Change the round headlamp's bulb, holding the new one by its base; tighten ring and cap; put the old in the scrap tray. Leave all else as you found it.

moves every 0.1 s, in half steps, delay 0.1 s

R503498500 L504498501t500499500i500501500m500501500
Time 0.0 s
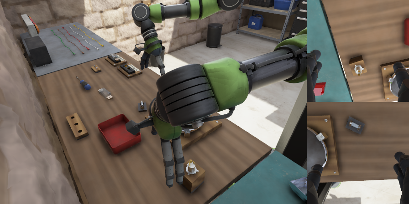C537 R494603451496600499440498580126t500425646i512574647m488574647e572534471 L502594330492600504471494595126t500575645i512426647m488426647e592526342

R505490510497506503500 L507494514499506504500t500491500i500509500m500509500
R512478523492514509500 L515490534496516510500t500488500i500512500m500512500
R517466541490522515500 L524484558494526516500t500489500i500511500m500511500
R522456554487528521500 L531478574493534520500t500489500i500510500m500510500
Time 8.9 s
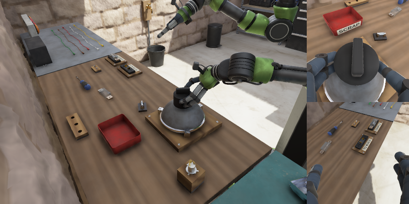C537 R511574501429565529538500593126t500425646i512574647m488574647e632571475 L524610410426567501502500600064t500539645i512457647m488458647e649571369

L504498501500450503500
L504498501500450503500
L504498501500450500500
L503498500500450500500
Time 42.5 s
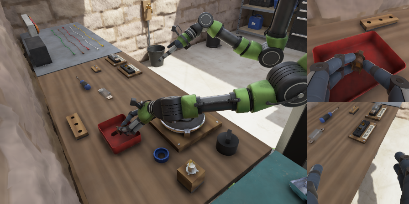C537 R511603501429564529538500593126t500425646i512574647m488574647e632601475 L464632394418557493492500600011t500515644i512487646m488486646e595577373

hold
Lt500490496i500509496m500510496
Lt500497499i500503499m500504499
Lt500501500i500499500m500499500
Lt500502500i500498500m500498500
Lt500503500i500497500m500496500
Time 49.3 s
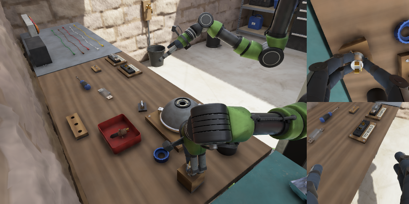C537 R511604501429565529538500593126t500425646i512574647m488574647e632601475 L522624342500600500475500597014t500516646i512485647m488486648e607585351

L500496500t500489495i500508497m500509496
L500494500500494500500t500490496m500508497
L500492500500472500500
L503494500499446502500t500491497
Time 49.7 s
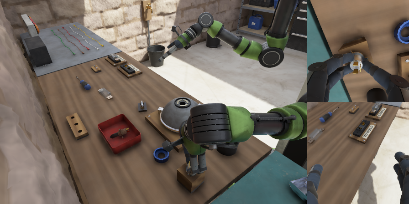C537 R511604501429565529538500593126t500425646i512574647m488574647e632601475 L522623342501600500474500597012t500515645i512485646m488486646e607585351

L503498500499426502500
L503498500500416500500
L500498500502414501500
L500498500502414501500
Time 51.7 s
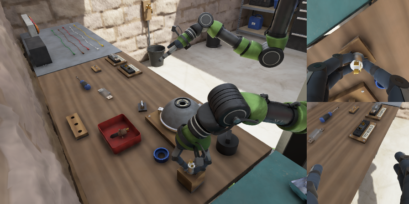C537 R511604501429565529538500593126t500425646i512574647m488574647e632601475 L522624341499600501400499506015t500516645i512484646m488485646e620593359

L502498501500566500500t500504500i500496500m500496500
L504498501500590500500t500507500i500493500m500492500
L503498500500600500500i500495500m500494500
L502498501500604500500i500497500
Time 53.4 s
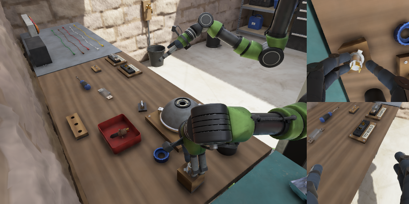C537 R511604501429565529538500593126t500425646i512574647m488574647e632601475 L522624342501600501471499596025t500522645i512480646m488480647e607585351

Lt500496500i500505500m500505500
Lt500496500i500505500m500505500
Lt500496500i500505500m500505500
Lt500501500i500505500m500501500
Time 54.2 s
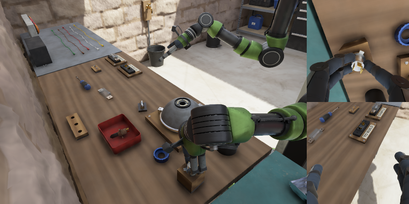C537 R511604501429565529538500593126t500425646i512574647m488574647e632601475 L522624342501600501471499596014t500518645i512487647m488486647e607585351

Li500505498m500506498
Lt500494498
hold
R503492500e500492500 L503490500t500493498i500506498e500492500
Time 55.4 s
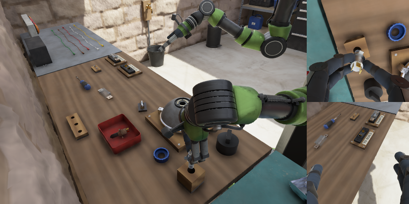C537 R511589501429565529538500593126t500425646i512574647m488574647e632589475 L522609342501600501471499596012t500516645i512486646m488486646e607573351

R503446500e500448500 L503446500e498446499
R503448500e500448500 L503448500e500446500
R501448498e500448500 L503448500i500507497m500508497e500446500
R500450500e500446500 L503450500t500491497e500446500
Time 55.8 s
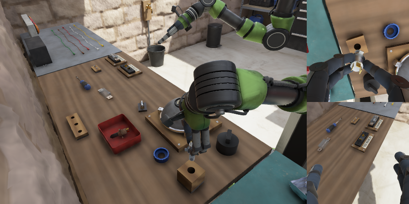C537 R511580501429565529538500593126t500425646i512574647m488574647e632580475 L522600342501600501471499596012t500516645i512486646m488486646e607564351

R502458501e504446498 L502458501e500446500
R502472501e504462498 L500474500e500462500
R503488500 L502488501
L503496500
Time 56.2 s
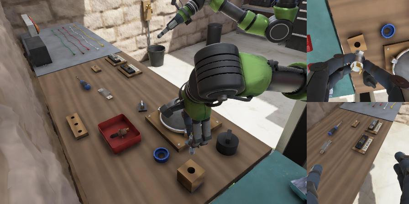C537 R511574501429565529538500593126t500425646i512574647m488574647e632571475 L522594342501600501471499596012t500516645i512487646m488486646e607556351

hold
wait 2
L502498531499492502500
L502500565499482502500
L503502600499474502500
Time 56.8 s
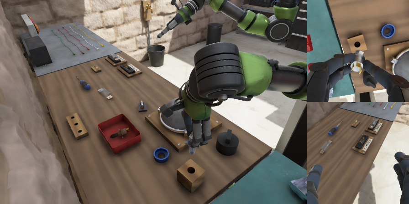C537 R511574501429565529538500593126t500425646i512574647m488574647e632571475 L522594342501600501470500595012t500516645i512487646m488486646e608555351

L503500619500468500500
L503502627500466500500
L503502630502466501500
L503502630502466501500
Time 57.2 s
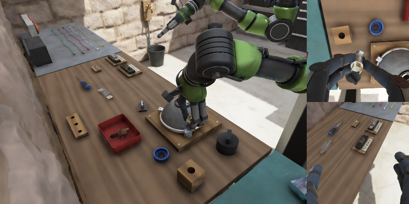C537 R511574501429565529538500593126t500425646i512574647m488574647e632571475 L522594361500600500454500589012t500516645i512487646m488486646e613559359

L503502630502466501500
L502502629499464502500
R503498500 L503502630499464502500
L503502625500466503500
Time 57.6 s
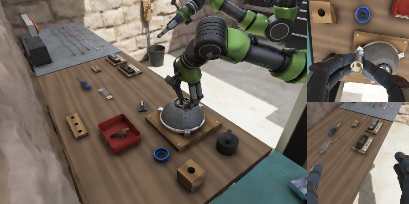C537 R511574501429565529538500593126t500425646i512574647m488574647e632571475 L522595383500600500437500578012t500516645i512487646m488486646e617562368

L502500616502470501500
L503502600502474501500
L502500584502478501500
L504500554502484501500
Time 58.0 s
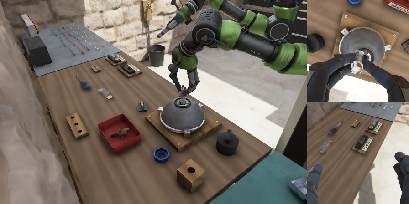C537 R511574501429565529538500593126t500425646i512574647m488574647e632571475 L522596403500600500424500565012t500516645i512487646m488486646e618562375

L503498527500492500500
hold
hold
hold
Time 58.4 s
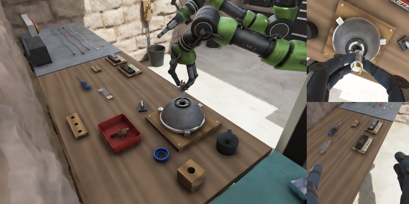C537 R511574501429565529538500593126t500425646i512574647m488574647e632571475 L522596411500600500419500559012t500516645i512487646m488486646e617562378

hold
hold
L503498497
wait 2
L504516495501500498500
L504532493504500495500
L504548493
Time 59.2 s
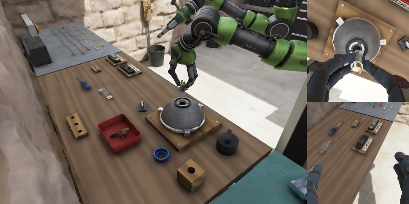C537 R511574501429565529538500593126t500425646i512574647m488574647e632571475 L522596410500600500420500559012t500516645i512487646m488486646e618562378

L502552494503498497500
L503552497
L504546498
L503536500
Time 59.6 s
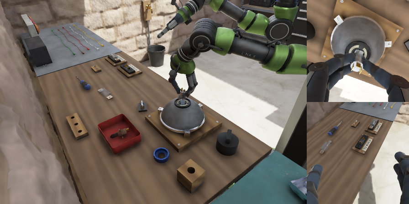C537 R511574501429565529538500593126t500425646i512574647m488574647e632571475 L522605409503600501419501559012t500516645i512487646m488486646e618562377

L503526500
hold
hold
hold
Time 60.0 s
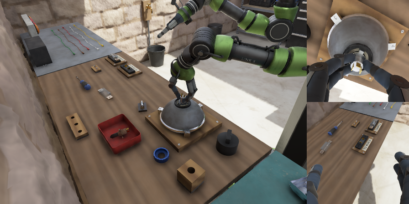C537 R511574501429565529538500593126t500425646i512574647m488574647e632571475 L523611410503600501419501559012t500516645i512487646m488486646e619562377

hold
L501500498
hold
L500504500
L502506501
L503508500
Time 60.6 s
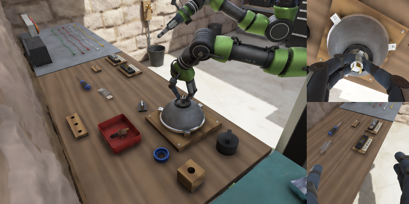C537 R511574501429565529538500593126t500425646i512574647m488574647e632571475 L522611410502600501419501559012t500516645i512487646m488486646e619562377

L503508500
L503508497
hold
L501498498
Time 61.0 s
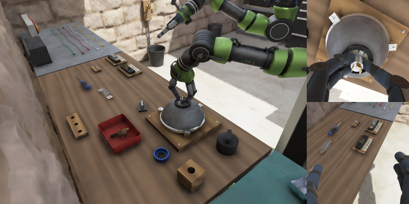C537 R511574501429565529538500593126t500425646i512574647m488574647e632571475 L522612410502600501419501559012t500516645i512487646m488486646e619562377

hold
hold
hold
L504498498
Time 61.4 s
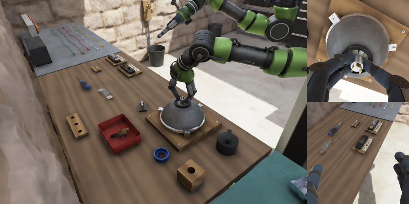C537 R511574501429565529538500593126t500425646i512574647m488574647e632571475 L522612410502600501419501559012t500516645i512487646m488486646e619562377

hold
Lt500492497i500506498
Lt500496499i500503499m500504499
Lt500501500i500499500m500499500
Lt500502500i500498500m500498500
Lt500503500i500497500m500497500
L501484496499500502500t500504500i500496500m500496500
L498460490497498503500t500509500i500490500m500490500
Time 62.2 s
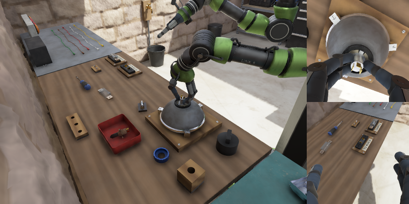C537 R511574501429565529538500593126t500425646i512574647m488574647e632571475 L522612410502600501419501559017t500519645i512484646m488483646e619562377

L487458470488498508500t500516500i500483500m500483500
L475478444478496516500t500523500i500476500m500477500
L465508424468494522500i500480500m500480500
L460528415465494525500t500512500i500487500
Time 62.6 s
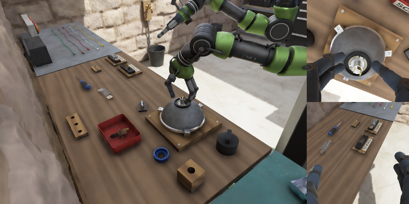C537 R511574501429565529538500593126t500425646i512574647m488574647e632571475 L519607404497600493418501557055t500537645i512465646m488465647e619562377

L459538414462494525500m500494500
L458544411462494525500
L457544412461494527500
L458544411461494527500
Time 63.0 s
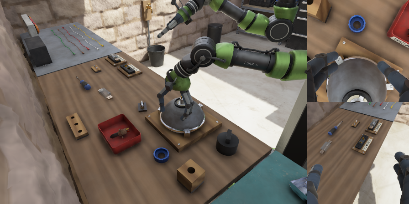C537 R511574501429565529538500593126t500425646i512574647m488574647e632571475 L511614388483594472416501554071t500545645i512457646m488456647e620563376

L459542414462494525500
L460540418463494524500
L464536426469494521500
L470532437471496518500
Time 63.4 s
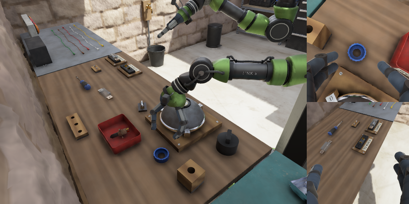C537 R511574501429565529538500593126t500425646i512574647m488574647e632571475 L504621373472583451414501550071t500545645i512457646m488456647e619563375

L478522455480498514500
hold
L498502490
hold
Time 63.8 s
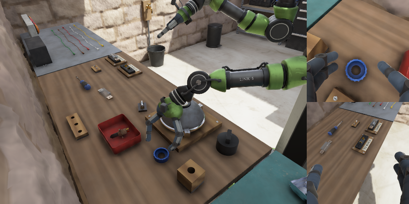C537 R511574501429565529538500593126t500425646i512574647m488574647e632571475 L500625366467575442413500549071t500545645i512457646m488456647e616561375

hold
hold
L501504498511494494500t500496500i500503500m500504500
L500508497522490487500m500503500
L500512497533486484500
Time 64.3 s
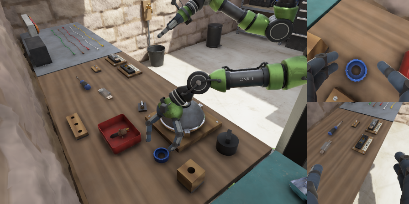C537 R511574501429565529538500593126t500425646i512574647m488574647e632571475 L500625366469577443412500548069t500543645i512458646m488458647e616561374

L500514497537484482500t500496500i500503500m500502500
L500514497540482482500t500499500i500501500m500501500
L500512497541482483500
L501514496541482483500t500501500
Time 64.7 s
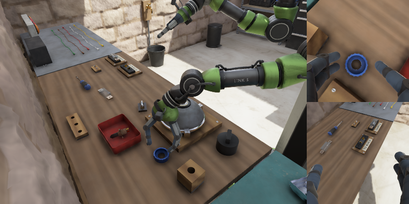C537 R511574501429565529538500593126t500425646i512574647m488574647e632571475 L500628366483590459408500539063t500540645i512460646m488460647e610558373

L500514497543484484500
L501516496542484486500
L500516494543484487500
L501522496539484489500
